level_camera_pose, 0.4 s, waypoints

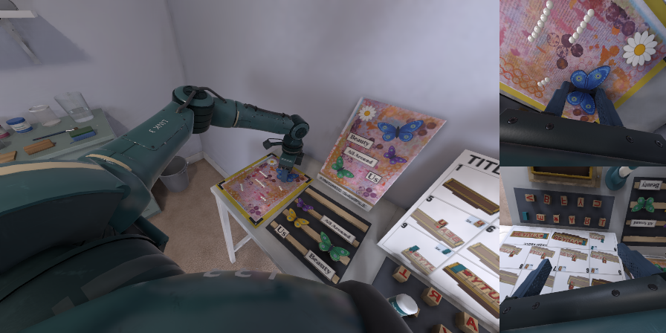R 437 217 79, 0 100 0, -85 0 53, 110. L 141 467 456, 0 100 1, 43 -1 90, 44. Base. Camera 486, 0 68 73, 100 0 0
R609554270500600500415500553110 L535617364500600501543499590044 B500500500

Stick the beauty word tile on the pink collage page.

L536608360500600501544499590044
